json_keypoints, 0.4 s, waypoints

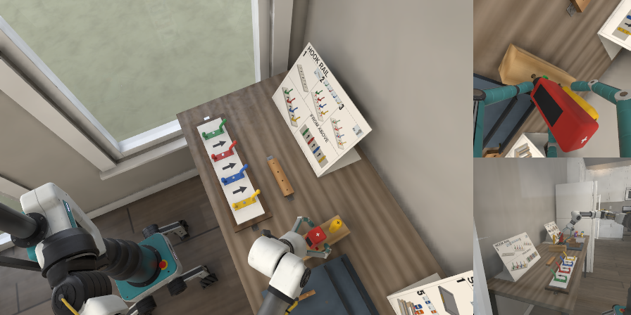R 653 -377 155, 57 -1 -82, 82 -2 57, 69, tips 0 -41 200, 35 21 200, -35 21 200. Base. Camera 429 -459 1176, 15 40 -90, 85 -51 -9
{"arm": {"points": [584.2, -375.2, 253.7, 616.6, -375.9, 129.9, 689.5, -377.5, 181.1], "thumb": [0.0, -40.8, 199.9], "index": [35.3, 20.8, 199.7], "middle": [-35.4, 20.8, 199.8]}, "base": [0.0, 0.0, 0.000]}

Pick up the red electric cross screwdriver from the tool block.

{"arm": {"points": [584.1, -375.2, 253.2, 621.8, -376.0, 133.1, 684.3, -377.4, 177.0], "thumb": [0.0, -33.4, 199.9], "index": [29.6, 17.3, 199.8], "middle": [-29.7, 17.3, 199.9]}, "base": [0.0, -0.1, 0.000]}
